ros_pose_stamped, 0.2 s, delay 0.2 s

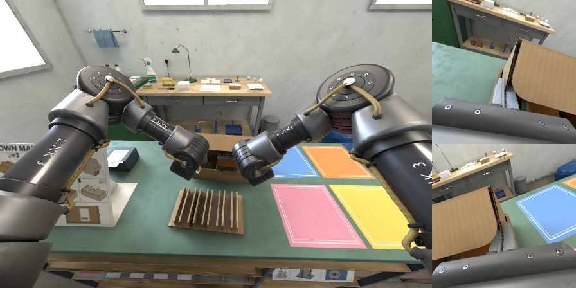R 623 -97 134, 88 -5 -47, -8 -100 -5, 2. L 624 148 131, 88 5 -46, 7 -100 4, 2. Base. Head 6 38. Camera 136 9 563, 78 8 -62, 10 -99 0
right_pose: {position: {x: 0.6231, y: -0.0966, z: 0.1342}, orientation: {x: 0.855, y: -0.046, z: 0.516, w: 0.001}}
right_gripper: {position: 0.0021}
left_pose: {position: {x: 0.6242, y: 0.1482, z: 0.1312}, orientation: {x: -0.855, y: -0.040, z: -0.517, w: 0.003}}
left_gripper: {position: 0.0021}
base: {forward: 0.0000, left: 0.0000, turn_left: 0.000}
head: {pan: 0.104, tilt: 0.664}

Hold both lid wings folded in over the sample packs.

right_pose: {position: {x: 0.6234, y: -0.0976, z: 0.1319}, orientation: {x: 0.855, y: -0.048, z: 0.516, w: 0.006}}
right_gripper: {position: 0.0000}
left_pose: {position: {x: 0.6235, y: 0.1482, z: 0.1312}, orientation: {x: -0.857, y: -0.042, z: -0.514, w: -0.001}}
left_gripper: {position: 0.0301}
base: {forward: 0.0001, left: 0.0000, turn_left: 0.000}
